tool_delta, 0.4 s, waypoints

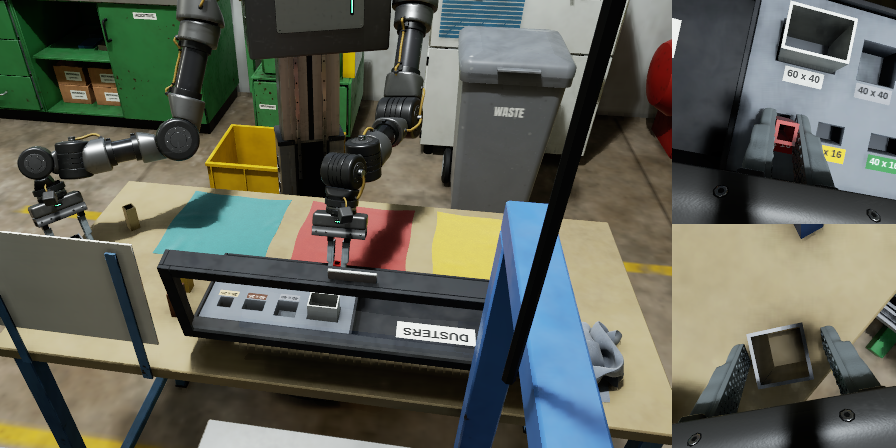R -616 835 1040, 27 91 -31, -75 0 -66, 63. L 1 788 902, -7 90 -43, -99 0 15, 15. Base. Camera 884, 0 60 80, 100 0 0

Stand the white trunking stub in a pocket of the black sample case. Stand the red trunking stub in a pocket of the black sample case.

R500500500 L499499502500499500496 B500500500
